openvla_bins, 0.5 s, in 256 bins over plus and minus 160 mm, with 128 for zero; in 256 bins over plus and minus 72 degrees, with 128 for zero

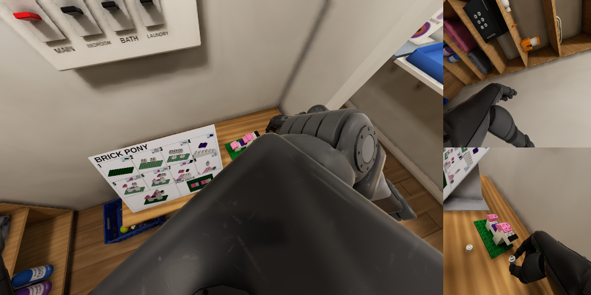R 238 -58 717, -14 53 84, -81 -54 20, 3, tips 15 33 124, 16 59 126, 6 44 66, -10 41 59, -22 41 53. L -634 74 308, -52 -81 27, 81 -57 -15, 96, tips 15 12 123, 21 -106 124, 4 -106 125, -13 -107 122, -28 -104 102. Base. Head -44 62. Camera 1437, 0 -47 -88

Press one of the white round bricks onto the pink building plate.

135 146 152 99 124 176 1 127 129 127 128 128 128 128 128 128 128 128 128 128 128 128 128 128 128 128 128 128 255 128 128 128 128 128 128 128 128 128 128 128 128 128 128 128 128 128 128 128 128
